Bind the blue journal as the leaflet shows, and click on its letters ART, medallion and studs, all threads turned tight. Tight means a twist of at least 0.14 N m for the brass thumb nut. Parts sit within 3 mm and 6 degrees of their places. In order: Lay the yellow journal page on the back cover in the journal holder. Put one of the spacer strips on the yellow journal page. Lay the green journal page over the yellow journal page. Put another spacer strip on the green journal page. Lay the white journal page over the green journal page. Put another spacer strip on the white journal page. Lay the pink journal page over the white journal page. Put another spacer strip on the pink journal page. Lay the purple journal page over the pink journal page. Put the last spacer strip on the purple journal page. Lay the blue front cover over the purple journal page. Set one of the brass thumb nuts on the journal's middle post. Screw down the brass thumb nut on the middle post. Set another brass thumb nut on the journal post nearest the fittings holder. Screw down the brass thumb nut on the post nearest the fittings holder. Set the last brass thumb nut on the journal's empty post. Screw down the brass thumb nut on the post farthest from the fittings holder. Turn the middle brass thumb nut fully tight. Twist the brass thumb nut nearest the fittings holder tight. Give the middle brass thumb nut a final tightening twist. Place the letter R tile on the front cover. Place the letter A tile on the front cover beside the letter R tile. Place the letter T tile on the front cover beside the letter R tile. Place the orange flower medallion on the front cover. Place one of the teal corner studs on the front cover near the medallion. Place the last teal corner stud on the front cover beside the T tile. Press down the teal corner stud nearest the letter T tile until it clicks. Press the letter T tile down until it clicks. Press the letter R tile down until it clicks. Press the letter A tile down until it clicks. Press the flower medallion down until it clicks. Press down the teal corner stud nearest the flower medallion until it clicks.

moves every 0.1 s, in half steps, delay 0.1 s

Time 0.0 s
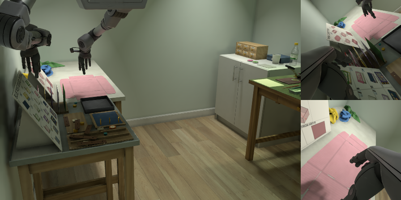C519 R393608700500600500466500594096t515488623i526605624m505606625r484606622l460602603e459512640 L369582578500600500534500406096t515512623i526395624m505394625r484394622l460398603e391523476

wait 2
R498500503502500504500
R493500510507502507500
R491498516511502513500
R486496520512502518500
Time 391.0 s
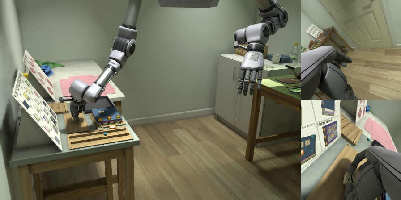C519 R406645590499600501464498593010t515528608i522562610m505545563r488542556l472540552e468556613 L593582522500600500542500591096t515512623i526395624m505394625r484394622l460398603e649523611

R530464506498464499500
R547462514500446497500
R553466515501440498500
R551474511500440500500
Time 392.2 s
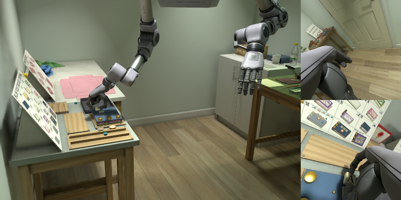C519 R436635597500600501400500497010t515528608i522562610m505545562r488543556l472540551e501549658 L593582522500600500542500591096t515512623i526395624m505394625r484394622l460398603e649523611

R521520505498474499500
R507514500
R502506501500498500500
hold
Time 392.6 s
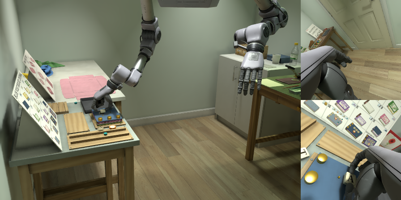C519 R439638597500600500401501485010t515528608i522562610m505545562r488543556l472540551e502548660 L593582522500600500542500591096t515512623i526395624m505394625r484394622l460398603e649523611

R500500500
hold
R500500497497500500500
R500502490497502500500
R501506481497502500500
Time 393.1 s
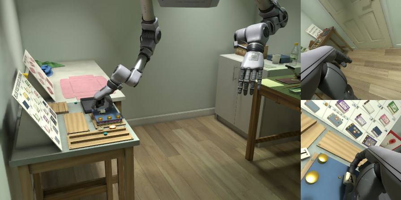C519 R439638596500600499401500485010t515528608i522562610m505545562r488543556l472540551e502548659 L593582523500600500542500591096t515512623i526395624m505394625r484394622l460398603e649523611

R503508475494504501500
R504510481
R501510491
R500508497
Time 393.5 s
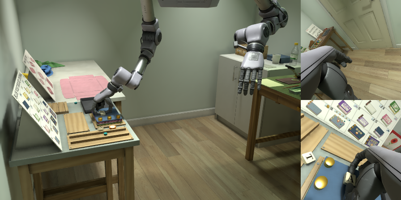C519 R440640592500600497401499487010t515528608i522562610m505545562r488543556l472540551e502550655 L593582522500600500542500591096t515512623i526395624m505394625r484394622l460398603e649523611

R500508500
R500506500
hold
hold
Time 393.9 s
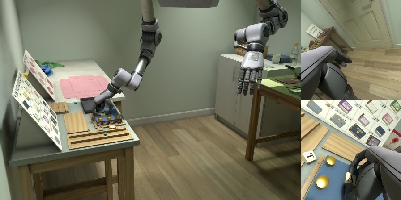C519 R440641592500600497401499487010t515528608i522561609m505545562r488543556l472540551e502550655 L593582522500600500542500591096t515512623i526395624m505394625r484394622l460398603e649523611

Rt500503499i500497499
Rt500501500i500499500
Rt500499500i500501500
hold
Rt500499500i500501500
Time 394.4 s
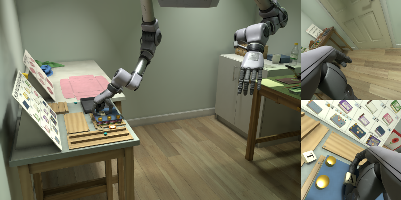C519 R440641592500600497401499487012t515526608i522563609m505545562r488543556l472540551e502550655 L593582522500600500542500591096t515512623i526395624m505394625r484394622l460398603e649523611

Rt500498500i500502500
Rt500495500i500505500
hold
Rt500499500i500504500m500499505r500499504l500499503
Rt500502500m500498507r500499505l500499504
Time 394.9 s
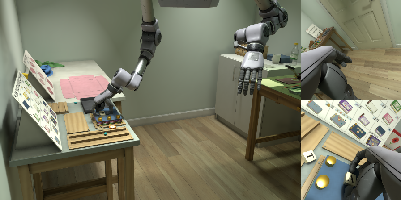C519 R440641592500600497401499487019t515522608i523568609m505544563r488542557l472539552e502550655 L593582522500600500542500591096t515512623i526395624m505394625r484394622l460398603e649523611

R500496500t501502500m500499509r500499506l500499505
R500490500m500500506r500499505l500499504
R500484500m500501504r500499505l500499504
R500480500
